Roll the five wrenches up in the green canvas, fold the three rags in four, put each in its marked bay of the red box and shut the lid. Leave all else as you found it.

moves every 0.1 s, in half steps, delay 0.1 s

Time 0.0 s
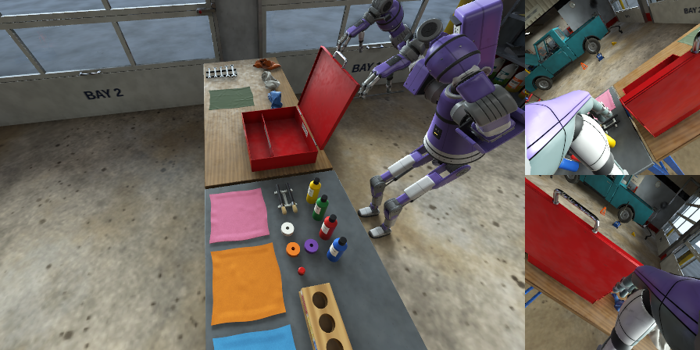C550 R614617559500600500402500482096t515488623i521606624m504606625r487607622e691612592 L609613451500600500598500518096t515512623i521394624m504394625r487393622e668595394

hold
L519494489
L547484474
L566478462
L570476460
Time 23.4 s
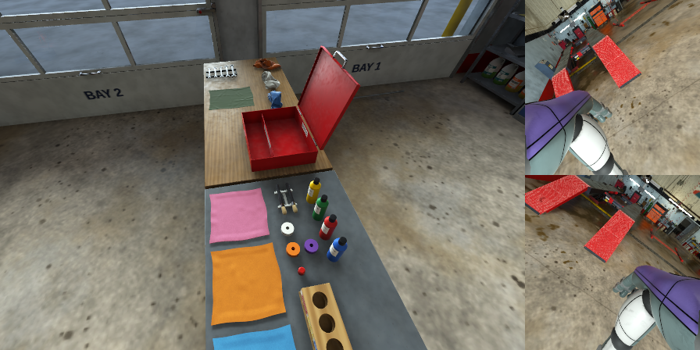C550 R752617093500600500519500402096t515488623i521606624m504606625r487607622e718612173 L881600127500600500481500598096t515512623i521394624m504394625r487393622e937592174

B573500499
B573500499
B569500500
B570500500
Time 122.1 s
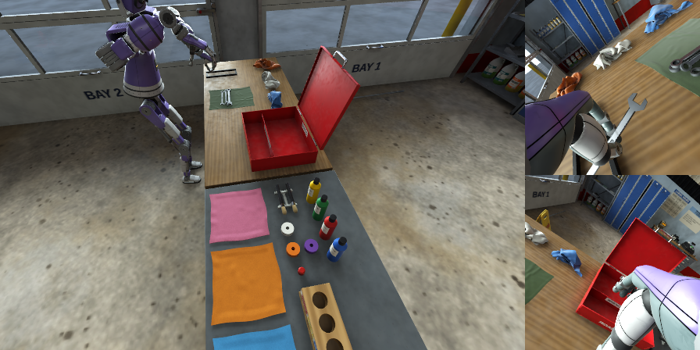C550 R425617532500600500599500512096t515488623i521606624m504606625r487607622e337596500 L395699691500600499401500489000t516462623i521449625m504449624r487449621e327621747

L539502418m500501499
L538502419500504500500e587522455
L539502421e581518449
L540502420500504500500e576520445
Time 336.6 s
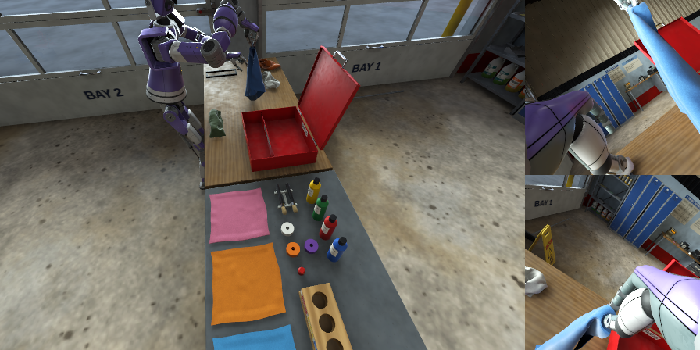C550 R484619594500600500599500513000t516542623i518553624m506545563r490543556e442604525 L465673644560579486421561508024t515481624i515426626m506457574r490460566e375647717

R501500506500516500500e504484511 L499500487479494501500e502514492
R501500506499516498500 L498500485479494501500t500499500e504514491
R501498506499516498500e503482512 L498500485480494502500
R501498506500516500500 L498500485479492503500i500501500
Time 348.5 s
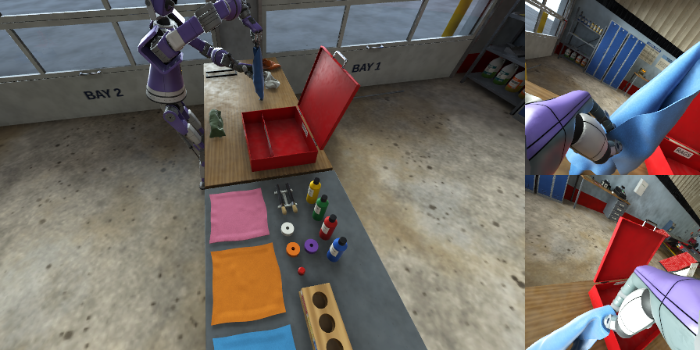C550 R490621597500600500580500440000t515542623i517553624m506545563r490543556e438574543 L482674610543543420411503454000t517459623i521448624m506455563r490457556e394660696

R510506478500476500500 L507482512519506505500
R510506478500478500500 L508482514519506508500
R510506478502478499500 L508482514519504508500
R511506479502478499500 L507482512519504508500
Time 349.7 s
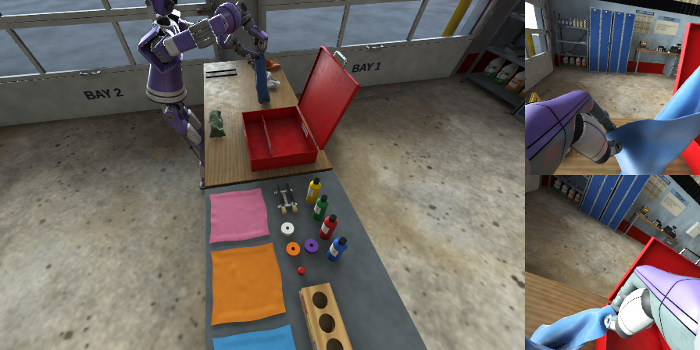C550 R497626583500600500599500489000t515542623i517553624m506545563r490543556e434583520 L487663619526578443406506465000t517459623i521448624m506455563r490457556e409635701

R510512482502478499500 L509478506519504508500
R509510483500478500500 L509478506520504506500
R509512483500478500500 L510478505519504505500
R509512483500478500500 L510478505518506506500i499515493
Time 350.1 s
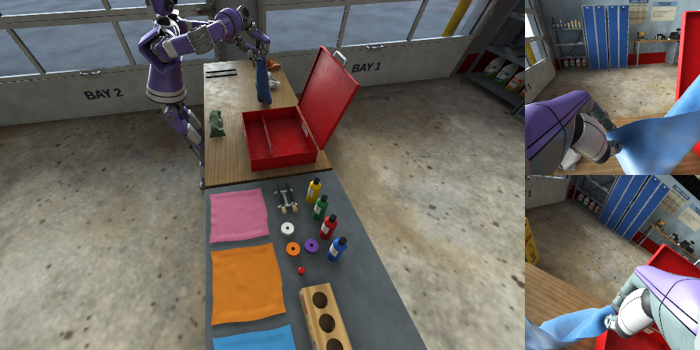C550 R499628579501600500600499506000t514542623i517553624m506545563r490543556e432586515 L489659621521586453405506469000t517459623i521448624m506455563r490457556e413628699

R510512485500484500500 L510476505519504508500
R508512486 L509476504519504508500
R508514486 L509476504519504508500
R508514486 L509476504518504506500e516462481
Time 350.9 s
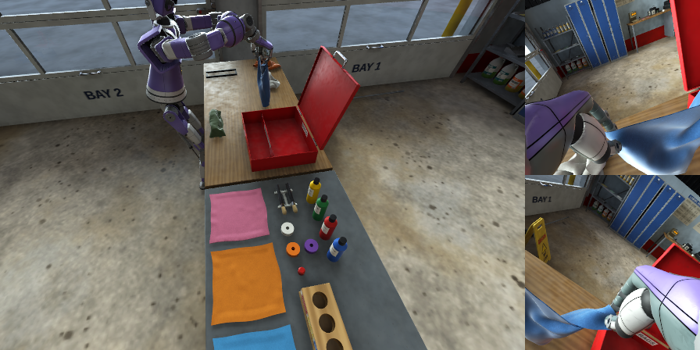C550 R503634573500600500598500518000t514542623i517553624m506545563r490543556e430591510 L492649624508597478403503477000t517458623i521448624m506455563r490457556e421613691

R508516490 L511476498519504505500t501485494
R505516490 L511474498518504506500
R505518490 L511474498518504506500
R508516490 L509474499518504506500
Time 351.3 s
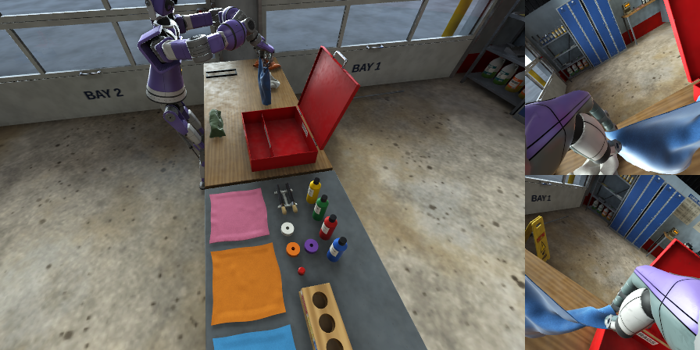C550 R505638571500600500598500518000t514542623i517553624m506545563r490543556e430593509 L495644624503600491402502481000t517458623i521448624m506455563r490457556e424607684

R506510494 L507482500512502504500
L503492501507502503500
R500502500
L500500500
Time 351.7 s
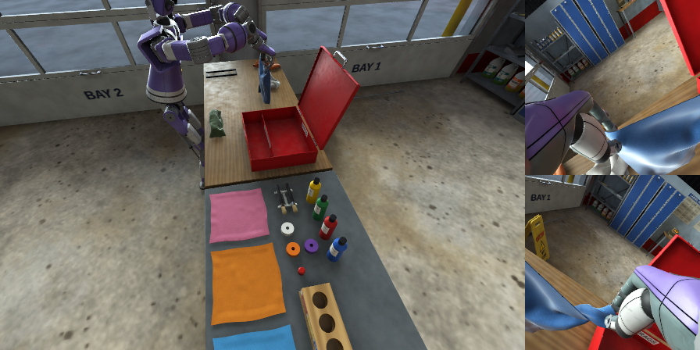C550 R506640569500600500598500518000t514542623i517553624m506545563r490543556e430594509 L496640624499600501401500483000t517458623i521448624m506455563r490457556e426603680

hold
hold
hold
hold
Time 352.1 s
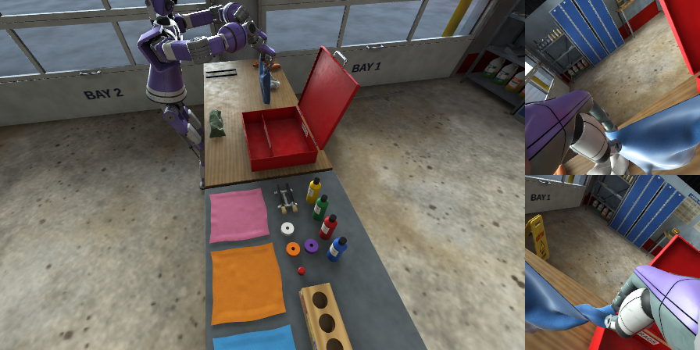C550 R506640569500600500598500518000t514542623i517553624m506545563r490543556e430594509 L496640624500600501401500483000t517458623i521448624m506455563r490457556e426603680

hold
hold
hold
hold
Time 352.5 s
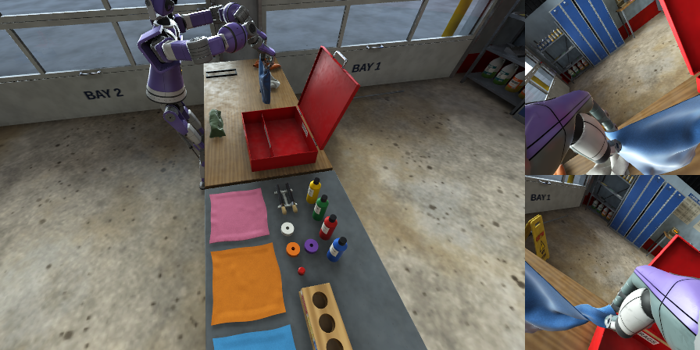C550 R506640569500600500598500518000t514542623i517553624m506545563r490543556e430594509 L496640624500600501401500483000t517458623i521448624m506455563r490457556e426603680

hold
hold
hold
hold
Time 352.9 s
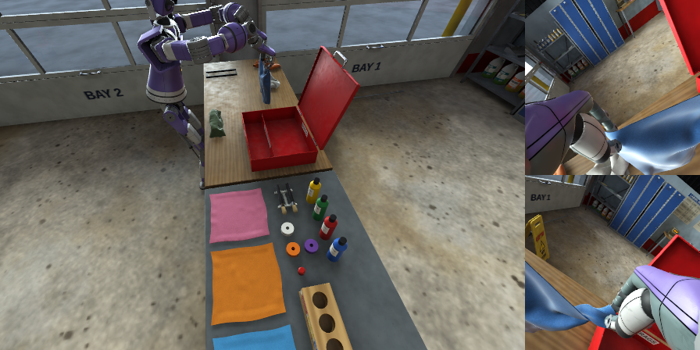C550 R506640569500600500598500518000t514542623i517553624m506545563r490543556e430594509 L496640624500600501401500483000t517458623i521448624m506455563r490457556e426603680

hold
R500502500503498501500
R497510499510500501500 L498494497
R495520499517502501500 L498486492499498498500
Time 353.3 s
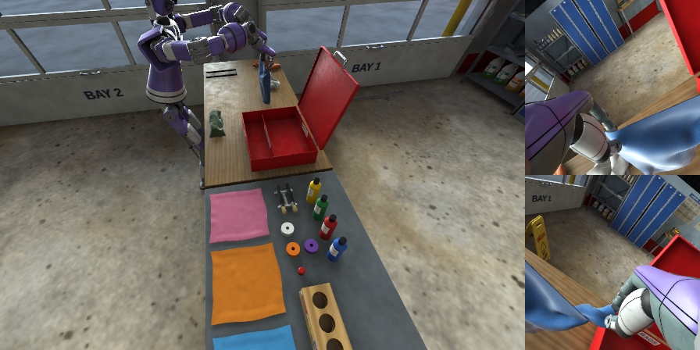C550 R506640569500600501598500518000t514542623i517553624m506545563r490543556e430595509 L496640624500600501401500483000t517458623i521448624m506455563r490457556e426603680

R495526499522504501500 L497484490
R495526499524504502500 L496484493
R495526499524502502500 L496484493
R493526500523502503500 L498484492
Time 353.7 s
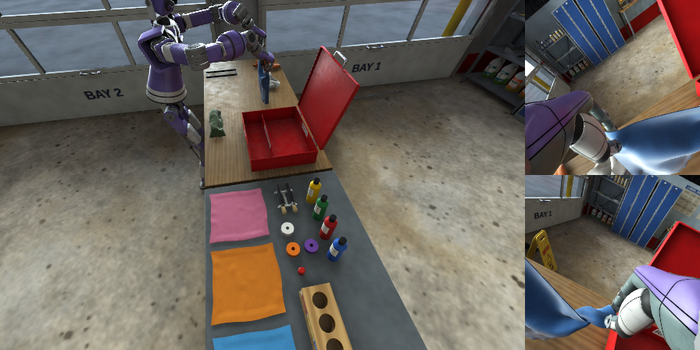C550 R505645570499599516599498516000t514542623i517553624m506545563r490543556e427599504 L495637623500600500402500482000t517458623i521448624m506455563r490457556e426602679

R494526501523504503500e485514483 L498484492
R496524505523504500500 L498484492
R493526504523502500500 L498486492
R493526504523502503500 L497484490
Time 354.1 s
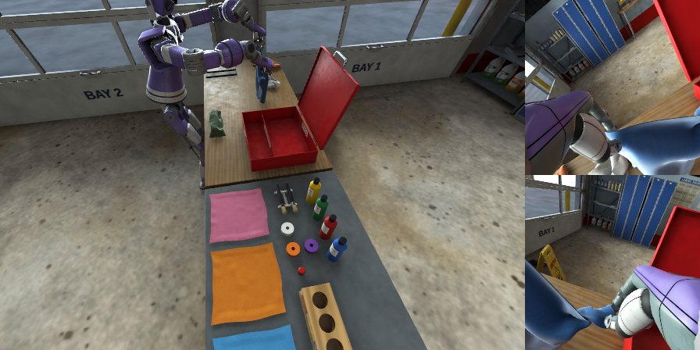C550 R503652571498594535599497513000t514542623i517553624m506545563r490543556e424603500 L495633621500600500402500482000t517458623i521448624m506455563r490457556e427600677

R493526504523504503500 L495484491
R494524506523504500500 L496484493e498484497
R494524509523502500500 L498484492
R492520514522502501500 L498484492
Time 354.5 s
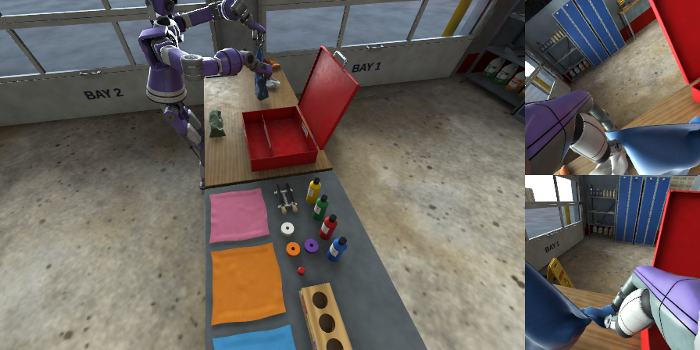C550 R502657573498586551599496510000t514542623i517553624m506545563r490543556e421608498 L494629619500600500402501482000t517458623i521448624m506455563r490457556e427597676

R492522514523504503500 L498484492
R492522514524504502500 L496484493
R492522514524504502500 L496484493
R491520517522502501500 L497484490
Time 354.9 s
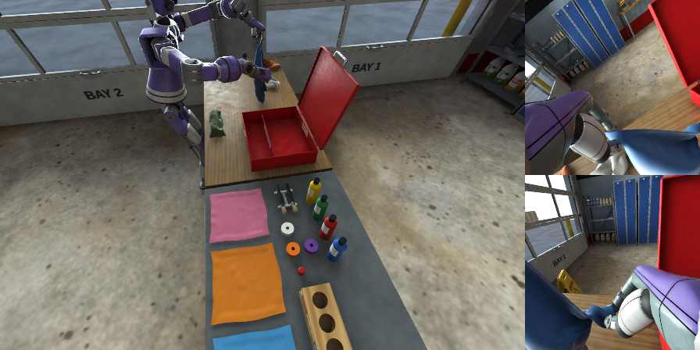C550 R500661577498575566600497507000t514542623i517552624m506545563r490543556e420612496 L493626617500600500402500482000t517458623i521448624m506455563r490457556e427595674

R491516520522502501500 L497486490
R492514521524504502500 L498486492
R491514524524504502500 L498484492
R491512524522502501500 L496484493
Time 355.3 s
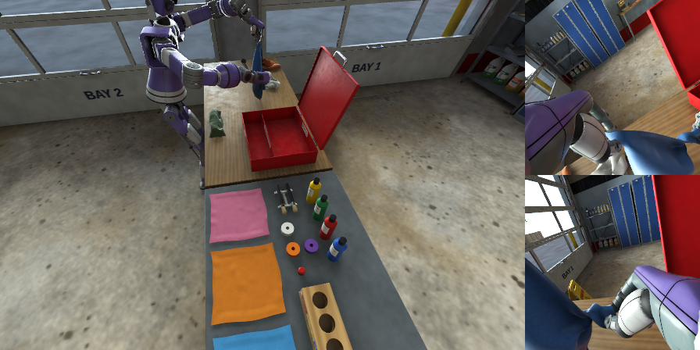C550 R498664582499563578600497504000t514542623i517552624m506545563r490543556e419616496 L492622615500600500402500482000t517458623i521448624m506455563r490457556e427593672

R491514524522502501500 L496484493
R489514525523504503500 L498484492
R490510527524504502500e496536505 L498484492
R490506530523502500500e491550505 L497484490
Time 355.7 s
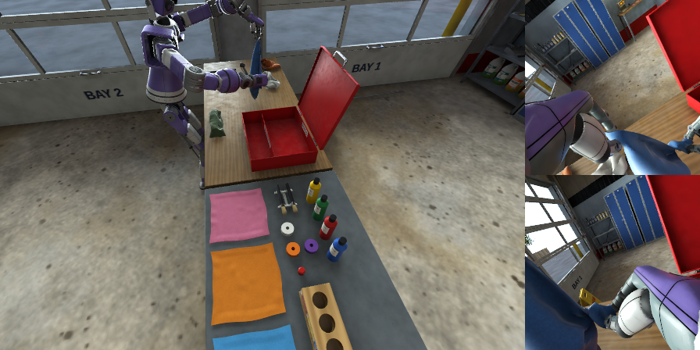C550 R496666587500551586600498502000t514542623i517552624m506545563r490543556e420621497 L492619614500600500402500482000t517458623i521448624m506455563r490457556e427592671

R488506531522502501500e488558507 L497484490
R488504531523504503500 L496484493
R490502530524504502500 L496484493
R488504531522502501500 L498488492
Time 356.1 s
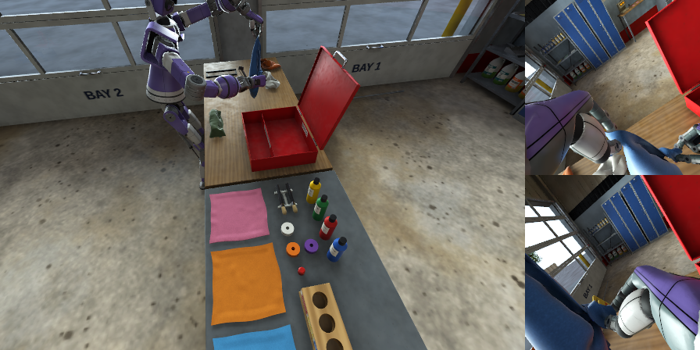C550 R494666594501533594600499499000t515542623i517552624m506545563r490543556e418632499 L491615612500600500402500482000t517458623i521448624m506455563r490457556e427589669

R493504516513502502500 L499490494
hold
hold
hold
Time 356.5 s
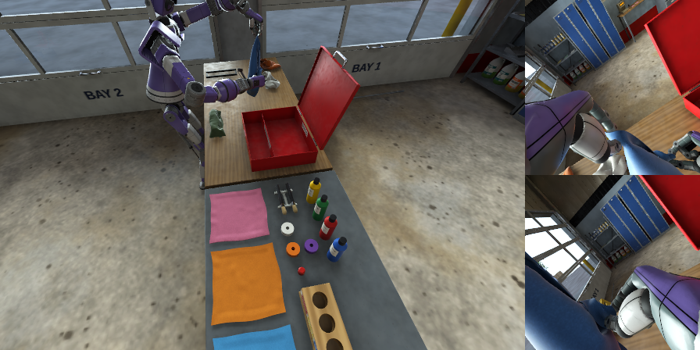C550 R493667597502525597600501498000t515542623i517552624m506545563r490543556e415642501 L491614611500600500402500482000t516458623i521448624m506455563r490457556e427588667

Rt502515494i502486494m500500501r500500501
Rt502507497i501493497m500499504r500499504
Rt501497500i500503500m500497506r500500507
Rt501494501i499506501m500499509r500498508
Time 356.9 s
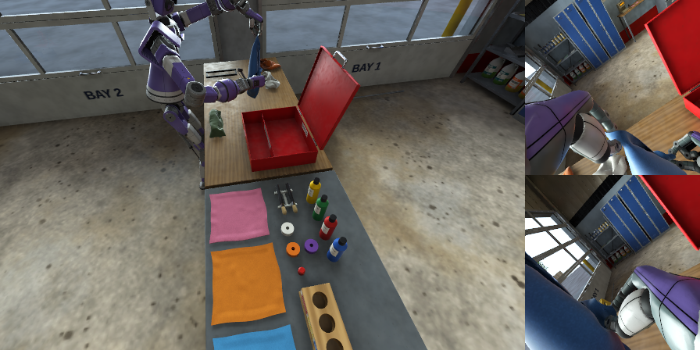C550 R492667597502525597600501498000t514541623i517553624m506544565r490542558e415642501 L491614611500600500402500482000t516458623i521448624m506455563r490457556e427588667

Rt501494501i499507501m500500507r500498507
Ri499505501
Rt500496501i499504501m500500502
Rt500497500i500502500m500500501
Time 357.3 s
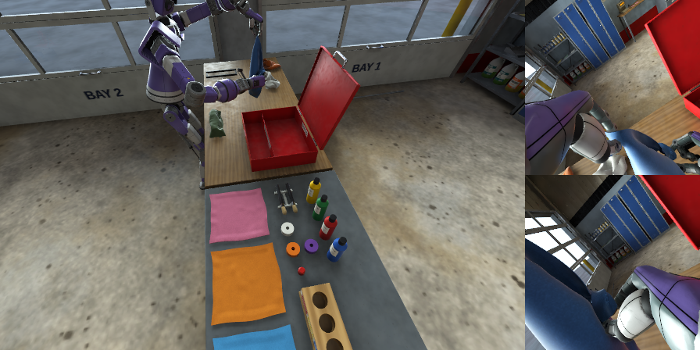C550 R492667597502525597600501498002t515534624i516560625m506543573r490540566e415642501 L491614611500600500402500482000t516458623i521448624m506455563r490457556e427588667

Rt500496500i500504500
hold
hold
Rt500499500
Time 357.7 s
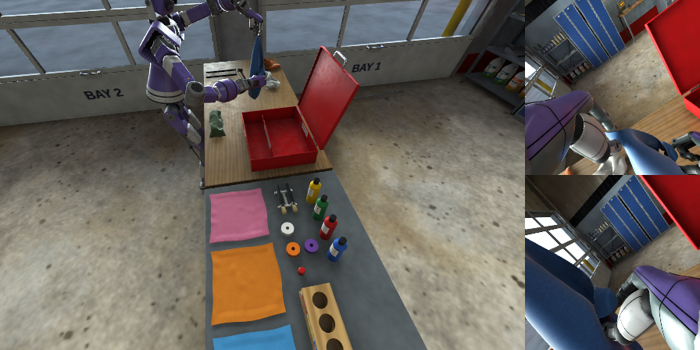C550 R492667597502525597600501498008t515530624i516564625m506543574r490540566e415642501 L491614611500600500402500482000t516458623i521448624m506455563r490457556e427588667

Rt500497500i499503500
hold
hold
Ri500501500
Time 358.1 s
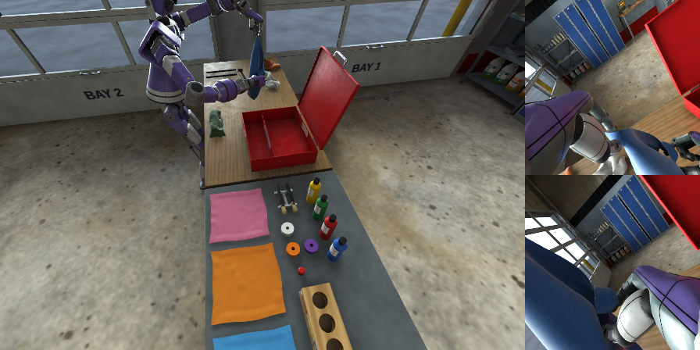C550 R492667597502525597600501498012t515528624i515566625m506543574r490540566e415642501 L491614611500600500402500482000t516458623i521448624m506455563r490457556e427588667

Rt500497500i500503500
hold
hold
hold
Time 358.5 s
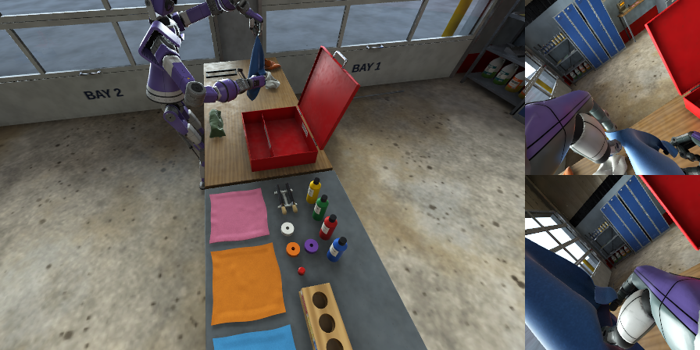C550 R492667597502525597600501498016t515525624i515569626m506543574r490540566e415642501 L491614611500600500402500482000t516458623i521448624m506455563r490457556e427588667

R498500492
R493500476502500499500
R488500465i500499500 L500500500
R485500460
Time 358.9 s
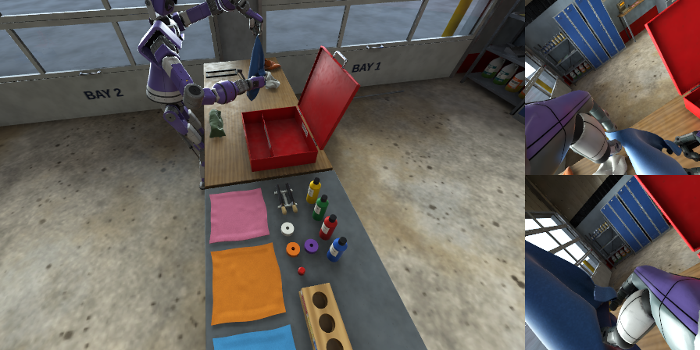C550 R492667594502525597600500498016t515525624i515569626m506543574r490540566e412644500 L491614611500600500402500482000t516458623i521448624m506455563r490457556e427588667

R488498461t500501500
R487500463500502500500
R487500463
R487498463
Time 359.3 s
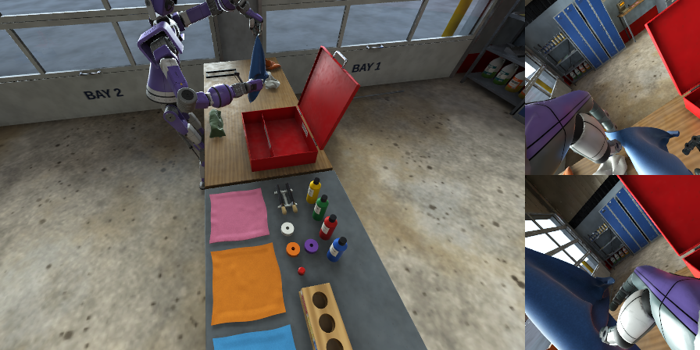C550 R489667585503525597600500497015t515526624i515568626m506543574r490540566e404647497 L491614611500600500402500482000t516458623i521448624m506455563r490457556e427588667

R488500461i500499500
R488500461
R490500468502500499500
hold
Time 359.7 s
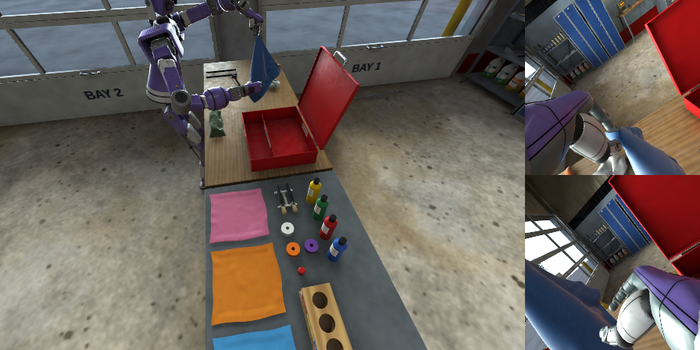C550 R486666577503525597600500497015t515526624i515568626m506543574r490540566e397649494 L491614611500600500402500482000t516458623i521448624m506455563r490457556e427588667

R499500498
hold
hold
hold
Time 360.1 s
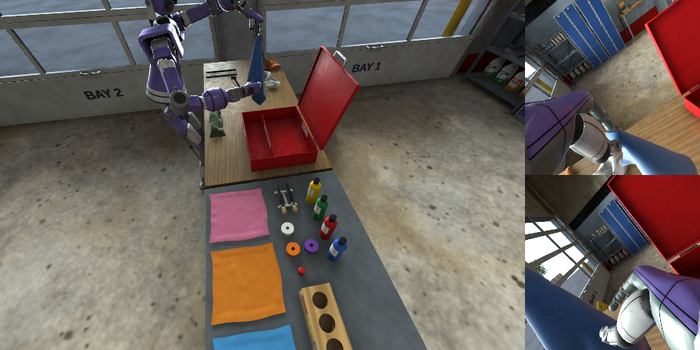C550 R486666576503524597600500497015t515526624i515568626m506543574r490540566e395649494 L491614611500600500402500482000t516458623i521448624m506455563r490457556e427588667

hold
hold
hold
hold
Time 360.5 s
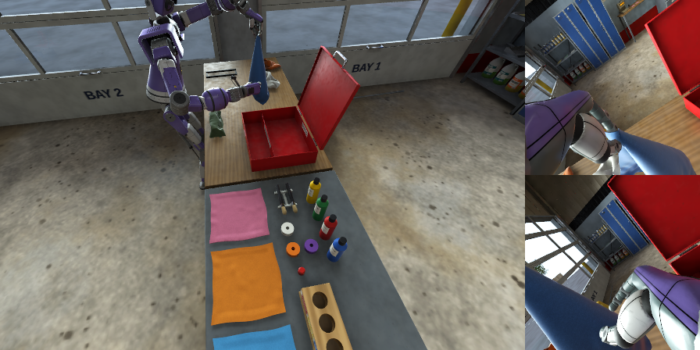C550 R486666576503524597600500497015t515526624i515568626m506543574r490540566e395649494 L491614611500600500402500482000t516458623i521448624m506455563r490457556e427588667

hold
hold
hold
hold
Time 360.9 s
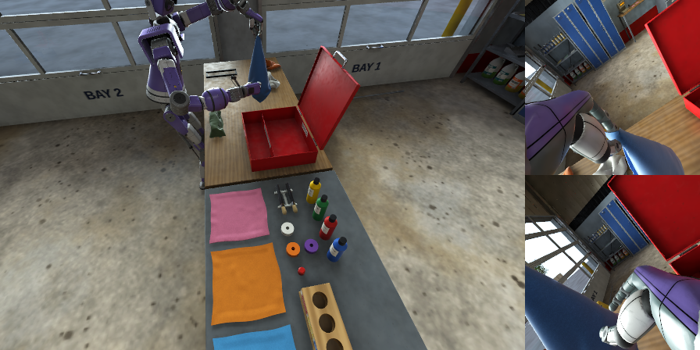C550 R486666576503524597600500497015t515526624i515568626m506543574r490540566e395649494 L491614611500600500402500482000t516458623i521448624m506455563r490457556e427588667

hold
hold
hold
hold
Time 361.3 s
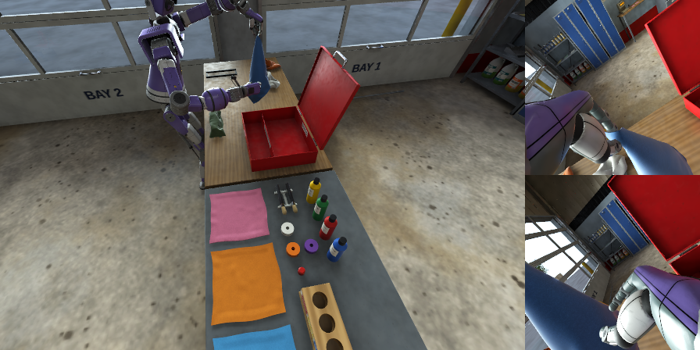C550 R486666576503524597600500497015t515526624i515568626m506543574r490540566e395649494 L491614611500600500402500482000t516458623i521448624m506455563r490457556e427588667

hold
hold
hold
hold
